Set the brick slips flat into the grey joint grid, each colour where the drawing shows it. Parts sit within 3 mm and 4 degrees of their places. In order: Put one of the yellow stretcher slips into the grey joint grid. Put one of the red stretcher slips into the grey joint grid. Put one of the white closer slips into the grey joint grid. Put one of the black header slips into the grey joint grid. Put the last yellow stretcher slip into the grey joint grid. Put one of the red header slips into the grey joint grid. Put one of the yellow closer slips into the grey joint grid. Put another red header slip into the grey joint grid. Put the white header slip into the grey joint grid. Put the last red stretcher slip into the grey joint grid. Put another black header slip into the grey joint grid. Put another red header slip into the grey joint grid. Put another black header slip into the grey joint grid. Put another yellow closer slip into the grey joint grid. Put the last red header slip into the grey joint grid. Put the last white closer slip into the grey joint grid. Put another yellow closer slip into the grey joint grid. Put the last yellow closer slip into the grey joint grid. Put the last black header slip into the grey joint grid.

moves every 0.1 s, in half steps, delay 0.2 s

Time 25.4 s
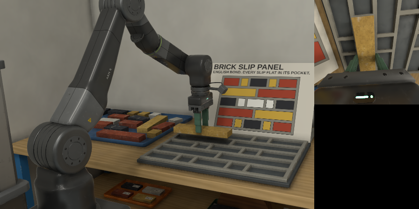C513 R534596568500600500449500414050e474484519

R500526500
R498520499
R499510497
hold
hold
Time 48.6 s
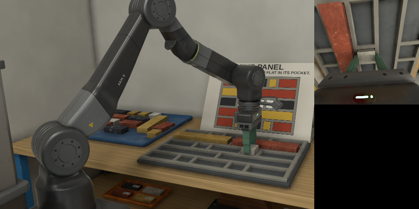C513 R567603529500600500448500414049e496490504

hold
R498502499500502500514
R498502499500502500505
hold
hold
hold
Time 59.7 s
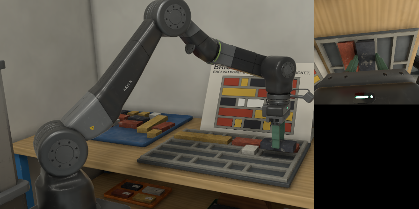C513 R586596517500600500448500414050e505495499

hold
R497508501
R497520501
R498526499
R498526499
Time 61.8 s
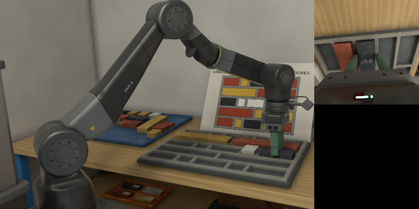C513 R585600518500600500448500415055e506497500

R447456553500526500500
R434468569500530500500
R428478575500530500500
R428490575500532500506
R428496575500532500500
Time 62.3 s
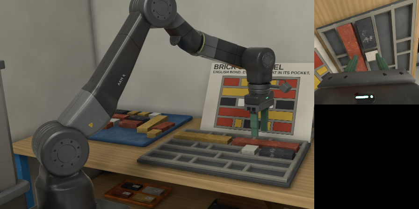C513 R573589531500600500432500427055e496489502

R427496577500532500500
R428496579502532501500
R429498578502532501500
R429498578500532500500
R429498578500532500500
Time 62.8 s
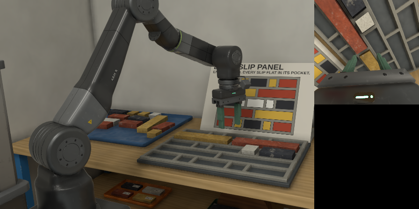C513 R553588552500600500413500451061e484485510

R431498579502532501500
R432498579502532501500
R432500579500532500500
R434500580500532500500
R433498582502532501500
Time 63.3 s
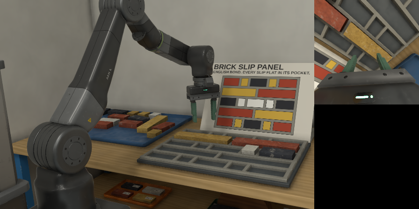C513 R534588574500600500402500480061e474485519

R434498580502532501500
R436498581500532500500
R436498581500532500500
R436500581502532501500
R438498582502532501500
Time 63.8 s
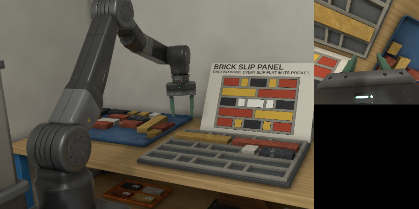C513 R516588597500600499401500511061e466489530

R438500582502532501500
R439500585502528501500
R439498583500522500500
R443498576500514500500
R452498565
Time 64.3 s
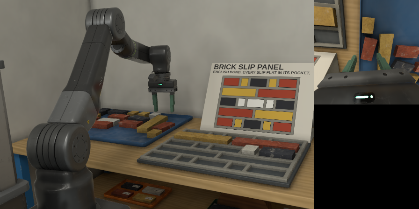C513 R499588620500600499408500539061e458497542

R461498552
R470500539502500501500
R483498523
R494498508
hold
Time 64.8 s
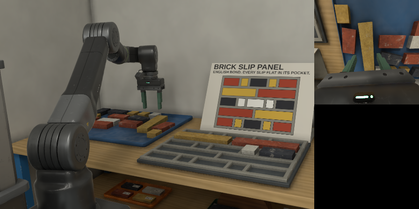C513 R488588636500600499410500543061e453507552

hold
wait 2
R502498496
R503498495
hold
hold
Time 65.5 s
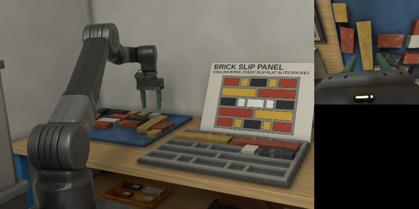C513 R487588636500600500410500543061e453508553

R501498498
hold
R501504498
R501516498
R499530497
R499542497
R499548497
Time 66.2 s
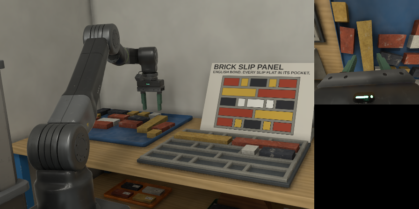C513 R488591636500600500410500543061e453509553

R501548498
R501542498
R501530498
R499518497
R499508497
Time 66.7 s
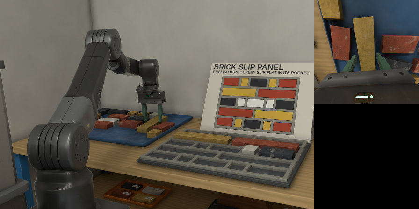C513 R488604636500600499410500543061e453513556

hold
R501498498500500500460
R501498498500500500460
R501500498500500500460
R499498497500500500460
R499498497500500500490
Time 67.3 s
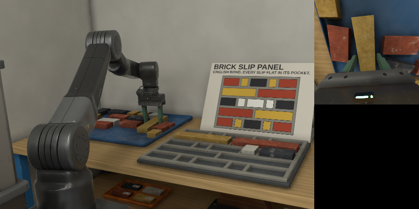C513 R488606636500600500410500543058e454514557

R499498497500500500490
R499498497500500500490
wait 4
R500482496
R502464496
R505442491501498498500
R511430479503492499500
R528438452502480501500
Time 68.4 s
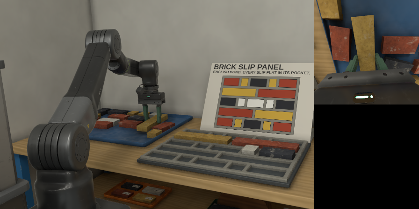C513 R488603636500600499410500543050e453512556

R546454423500470500500
R556470408500466500500
R558480404500466500500
R556490403498466499500
R556494403498466499500
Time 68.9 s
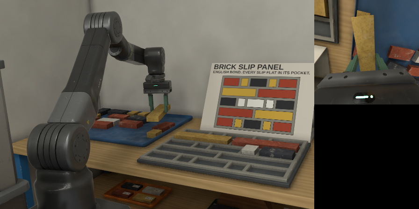C513 R497590621500600501403500523050e457498544

R556494403500466500500
R558494404500466500500
R556496403498464499500
R556496403498464499500
R556496405500466500500
